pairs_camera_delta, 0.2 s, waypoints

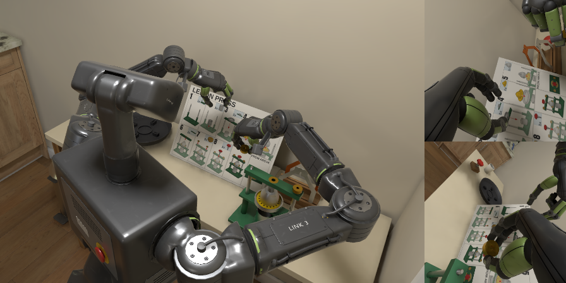R 102 19 1113, 1 57 82, -78 -51 36, 21, tips 15 27 124, 24 64 125, 6 63 125, -10 43 56, -22 42 51. L 19 -131 1208, 16 62 77, -99 14 9, 34, tips 14 -22 124, 24 -71 125, 6 -71 125, -10 -40 66, -21 -39 60. Base. Camera 977, 7 -78 -62

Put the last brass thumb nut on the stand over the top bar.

R: position x=+9 y=+10 z=-5 rotation rx=-4.4 ry=-4.1 rz=-2.0 grip=-15 thumb thumb_x=+1 thumb_y=+16 thumb_z=-4 index index_x=-1 index_y=-7 index_z=-2 middle middle_x=-1 middle_y=-7 middle_z=-3 ring ring_x=+0 ring_y=+0 ring_z=+0 little little_x=+0 little_y=+0 little_z=+0 | L: position x=+2 y=+1 z=-1 rotation rx=+0.0 ry=-0.1 rz=+0.1 grip=+1 thumb thumb_x=+0 thumb_y=+1 thumb_z=+0 index index_x=+0 index_y=-1 index_z=+0 middle middle_x=+0 middle_y=+0 middle_z=+0 ring ring_x=+0 ring_y=+0 ring_z=+0 little little_x=+0 little_y=+0 little_z=+0
